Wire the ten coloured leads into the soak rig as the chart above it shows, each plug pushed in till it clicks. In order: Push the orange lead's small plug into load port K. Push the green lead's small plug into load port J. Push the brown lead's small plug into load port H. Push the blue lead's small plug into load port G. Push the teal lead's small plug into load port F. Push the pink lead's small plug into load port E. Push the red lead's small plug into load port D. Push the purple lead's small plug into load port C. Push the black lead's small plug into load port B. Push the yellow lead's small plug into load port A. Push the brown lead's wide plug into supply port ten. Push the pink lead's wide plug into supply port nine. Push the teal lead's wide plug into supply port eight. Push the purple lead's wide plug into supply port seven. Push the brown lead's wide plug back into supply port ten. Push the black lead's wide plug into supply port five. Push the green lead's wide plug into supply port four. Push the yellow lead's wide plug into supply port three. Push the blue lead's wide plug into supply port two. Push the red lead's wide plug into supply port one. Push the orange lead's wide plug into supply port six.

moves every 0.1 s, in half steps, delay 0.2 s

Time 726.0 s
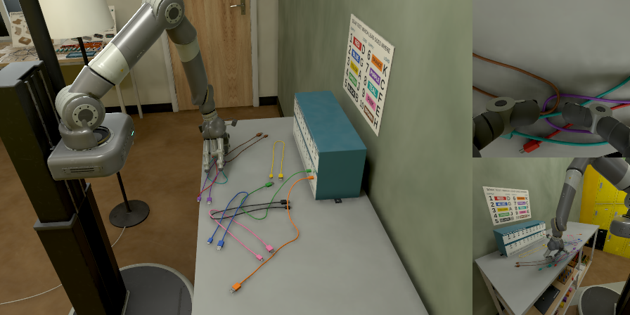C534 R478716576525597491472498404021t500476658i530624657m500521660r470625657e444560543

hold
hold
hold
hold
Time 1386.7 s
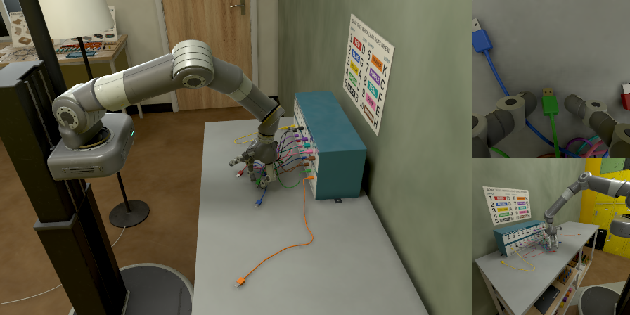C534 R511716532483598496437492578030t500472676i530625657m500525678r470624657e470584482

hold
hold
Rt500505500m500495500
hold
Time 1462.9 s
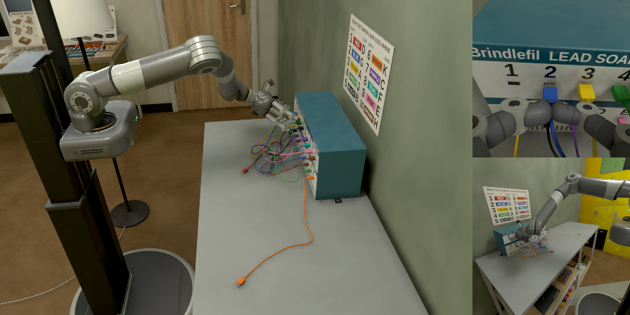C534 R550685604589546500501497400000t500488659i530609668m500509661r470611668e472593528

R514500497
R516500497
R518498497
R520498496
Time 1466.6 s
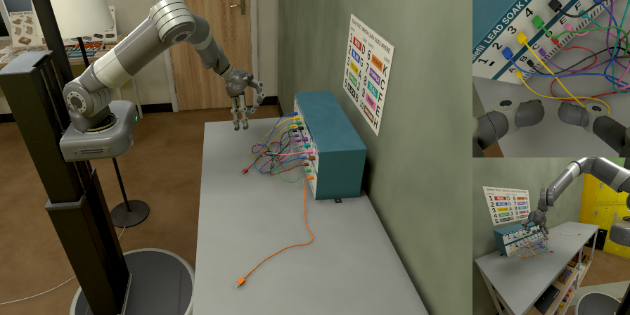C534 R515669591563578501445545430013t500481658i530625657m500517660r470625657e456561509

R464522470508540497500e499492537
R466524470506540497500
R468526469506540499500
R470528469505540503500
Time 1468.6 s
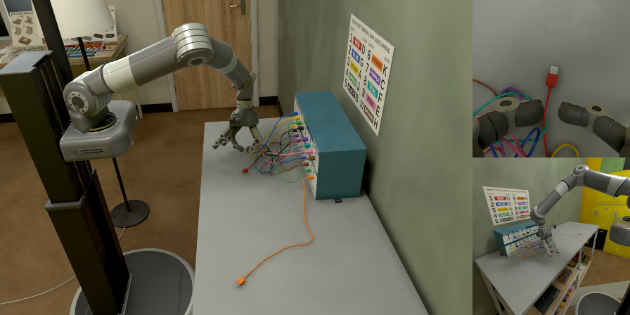C534 R501705562494595470417512554013t500481658i530625657m500517660r470625657e468582511

R514540499509512506500
R506522499
hold
R500500500
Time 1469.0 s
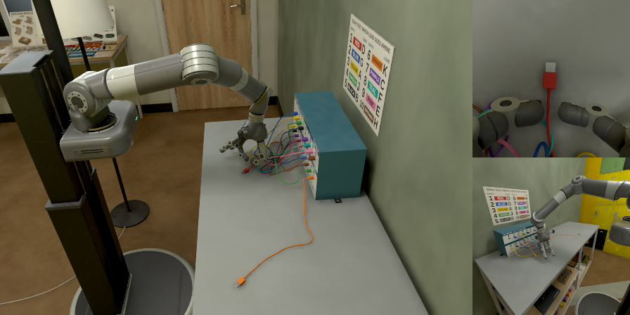C534 R504716561481596481425499566013t500481658i530625657m500517660r470625657e471594507

hold
hold
R498510498t500501499m500498499
R495522497t500504498i500496503m500493497r500497502e503518493
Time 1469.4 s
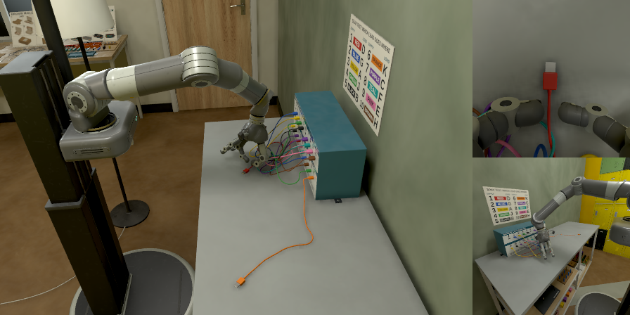C534 R504717561482597481425499567013t500481658i530625657m500517660r470625657e471594507

R495526495t500502499i500499500m500498499r500499500
R497522494t500505498i500496504m500493497r500498502
R497516496t500500501i500502498m500500501r500502499
R498512498t500503499i500497503m500494498r500496503
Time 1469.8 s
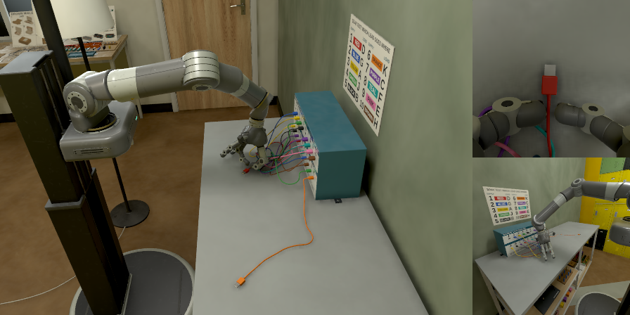C534 R504721560482596481425499567007t500483657i530622659m500513658r470622659e472597506

Rt500499501i500502498m500503502r500502498
Rm500503502r500497502
Rt500499501i500505496r500497503
Rt500503501i500504497m500497501r500501499
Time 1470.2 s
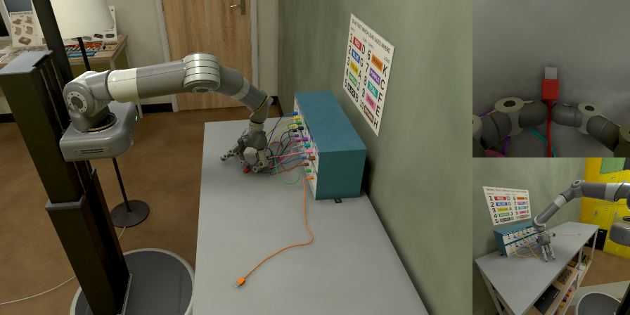C534 R503723560481597482425498567002t500485657i530619662m500510658r470623658e472599506

Rt500505501
Rm500495500
R498504500t500504500m500495500
R498502500t500504500m500495500
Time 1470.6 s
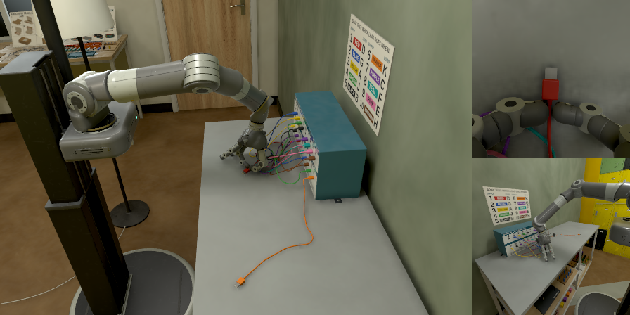C534 R504723560481597483425498567001t500486657i530624658m500511660r470624658e472599505

R498498500t500499500m500499499
R498490500t500505497i500499501m500490494r500499501
R498482500t500511492i500496504m500481487r500495504
R500476500t500513492i500492507m500479486r500492506
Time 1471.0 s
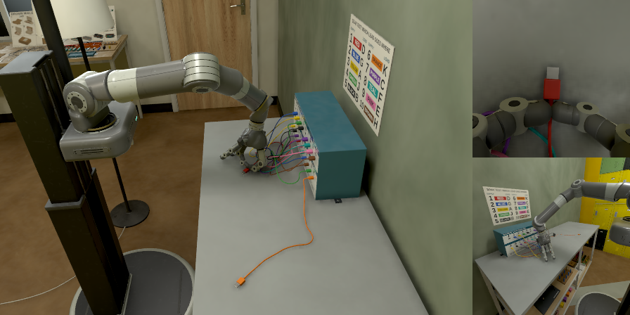C534 R503723560481597482425498567000t500488658i530624658m500509661r470624658e472598506

R502484498t500510494i500491507m500483490r500490508
R500494500t500507496i500492506m500488493r500493505
Ri500492506r500497502
Rt500508495i500492505r500498501
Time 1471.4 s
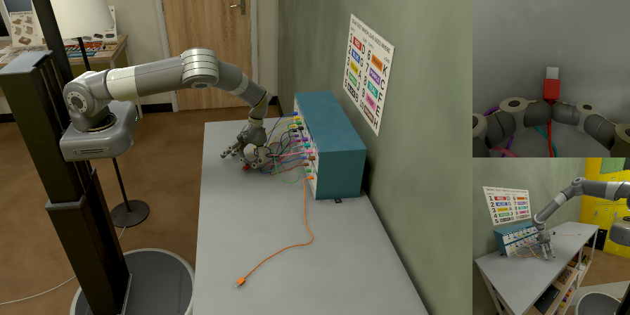C534 R503719560482597481425499567000t500488658i530617664m500508661r470612668e471595506

Ri500493504r500497502
R500492498500496500500i500497502r500496502
R496470499495490497500i500495503r500496502e494478499
R490448500493482493500
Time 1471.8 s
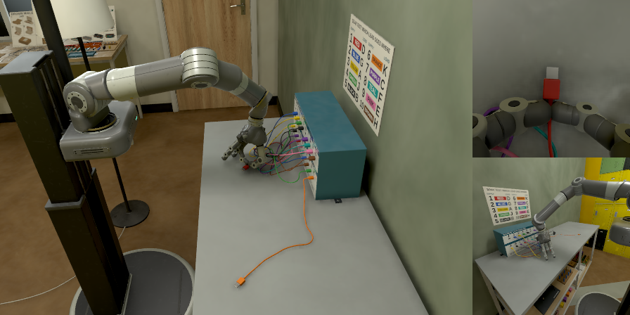C534 R503719560482597481425499567000t500488658i530606671m500508661r470608670e471595506

R488436502488474492500i500497501m500487492r500496502
R489436504486468490500i500498501r500495503
R489442506488466488500t500509495i500498501m500485491e481444518
R489448506488468488500t500508495i500496502m500487492r500496502e482454513
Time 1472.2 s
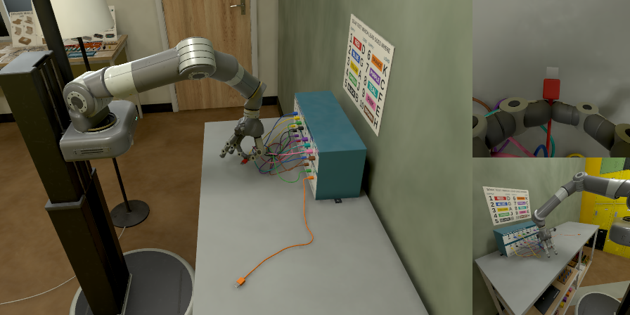C534 R502709560489596474417505556000t500488658i530602674m500508661r470603672e469586507

R491454506489468486500i500497501r500499500e482458515
R492460510489468486500i500498501r500499500e482458513
R490464510491468485500i500498501r500498500e482462513
R491466508491468485500e481464506
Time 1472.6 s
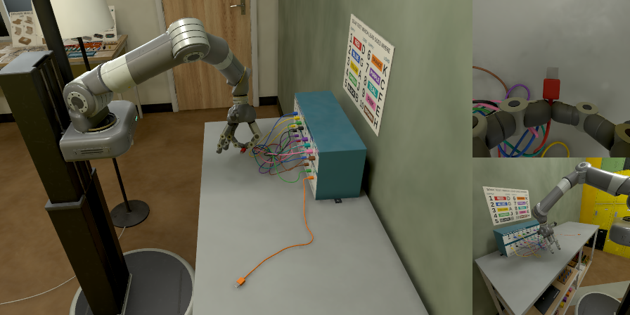C534 R500697561507594465407519532000t500488658i530598675m500508661r470598675e464575511

R491468506493468483500r500497501
R492470510495468483500
R492472512495468485500
R494472511495466485500e482478493
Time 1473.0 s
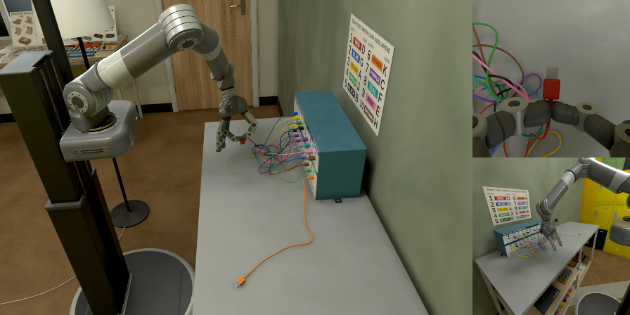C534 R498689563527589464405531506000t500488658i530597676m500508661r470596676e460567512

R496474513497466484500e485482486
R497474517499466486500i500499500e485482486
R500476520499466486500m500486492e487486486
R500478524497466486500i500499500m500487492e489490484
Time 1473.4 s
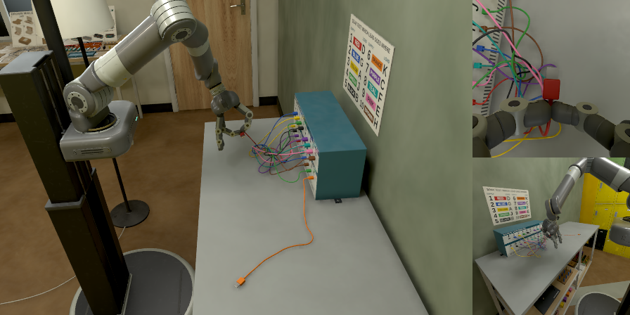C534 R498683566546584471411543481000t500488658i530597676m500508661r470595676e456561511

R503478526498464488500i500499500e490494479
R505480530500464490500t500509495m500485491e494498477
R508482535501464492500t500511493m500483489e498502476
R511484541499464492500t500512492m500481487e500508478
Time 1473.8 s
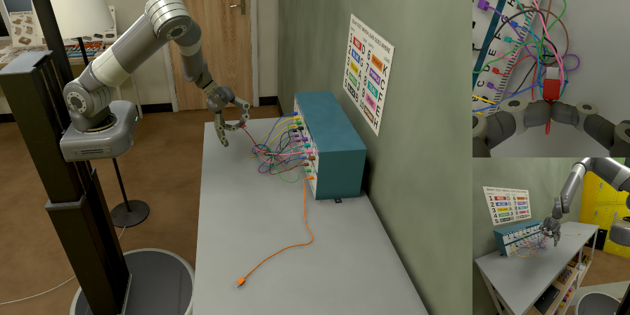C534 R498677571561578484424550458000t500488658i530595676m500508661r470595676e453558508

R512486545497464492500t500514491m500478485e505514481
R515488548495464495500t500515490m500476483
R520490553493464497500t500516489m500475482
R523490557491464497500
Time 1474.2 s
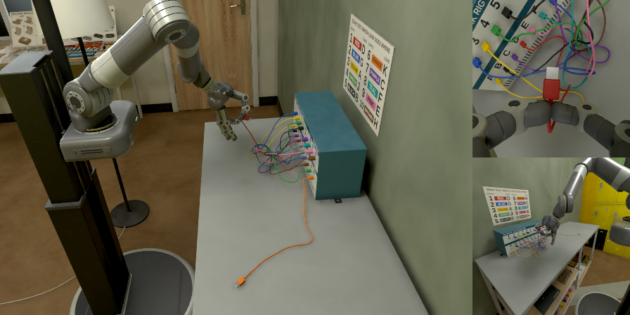C534 R501674581567574501442553438000t500488659i530595676m500508661r470595676e453560504

R527492558489464496500
R533494559485466497500e517518515
R539496558480472500500e520518531
R543498555474476501500e518512552
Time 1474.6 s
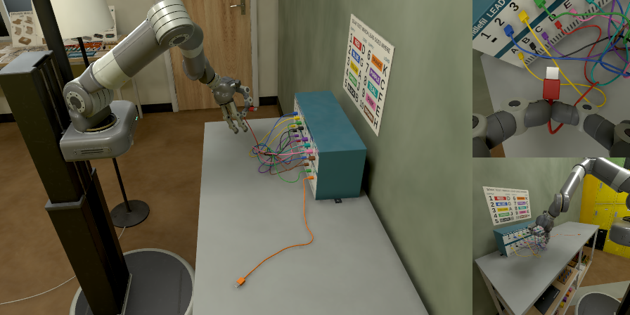C534 R506672593567573514463549421000t500489659i530595676m500508661r470595676e456563505

R544500553469482499500e516510568
R545504549467486500500e518518576
R548510542465488500500e518526578
R553516537465490498500e520534578
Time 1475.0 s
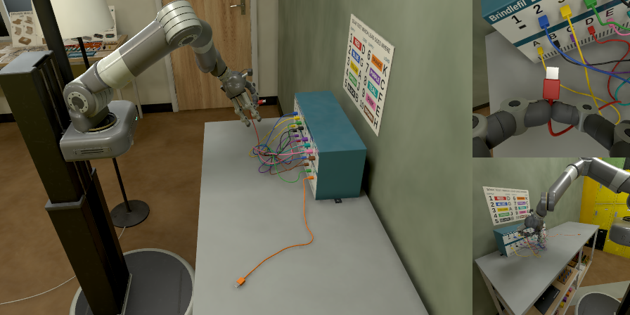C534 R515671606565575511479531407000t500489659i530595676m500508661r470595676e460566516

R560526530467490496500e521546571
R565534521471490495500e521554559
R563540509479494496500
R553538503487496496500
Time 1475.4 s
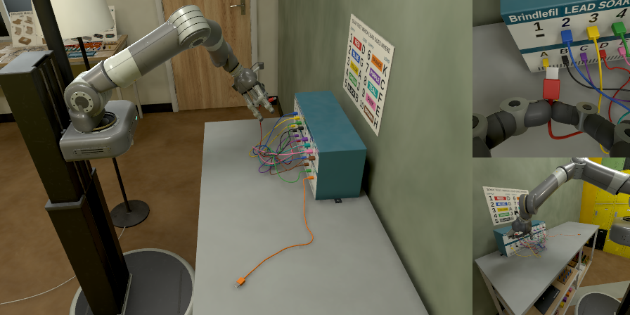C534 R527675614565576496487506401000t500489659i530595676m500508661r470595676e464574533

R541534501493496497500
R528526499498498498500
R514512499
R504502499m500476483
